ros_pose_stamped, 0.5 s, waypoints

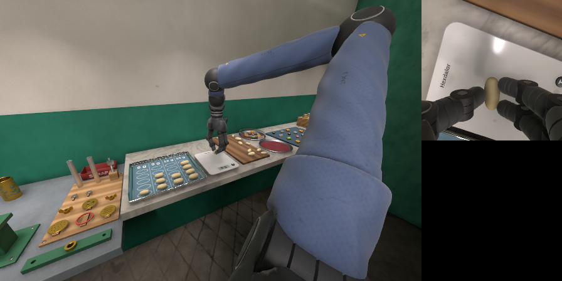R 460 -668 74, 1 -2 -100, -98 21 -1, 13, tips 0 -19 176, 15 16 178, -15 17 178. Base. Head -56 22. Camera 103 -83 406, 52 -77 -38, -83 -56 0
pose: {position: {x: 0.4601, y: -0.6682, z: 0.0739}, orientation: {x: 0.628, y: -0.778, z: 0.009, w: 0.003}}
gripper: {position: 0.0132}
thumb: {thumb_x: 0.0000, thumb_y: -0.0187, thumb_z: 0.1762}
index: {index_x: 0.0152, index_y: 0.0165, index_z: 0.1780}
middle: {middle_x: -0.0152, middle_y: 0.0175, middle_z: 0.1775}
base: {forward: 0.0000, left: 0.0000, turn_left: 0.000}
head: {pan: -0.980, tilt: 0.388}

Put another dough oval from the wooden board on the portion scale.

pose: {position: {x: 0.4552, y: -0.6529, z: 0.0457}, orientation: {x: 0.623, y: -0.782, z: 0.002, w: -0.001}}
gripper: {position: 0.0002}
thumb: {thumb_x: 0.0000, thumb_y: -0.0155, thumb_z: 0.1751}
index: {index_x: 0.0152, index_y: 0.0134, index_z: 0.1769}
middle: {middle_x: -0.0152, middle_y: 0.0164, middle_z: 0.1771}
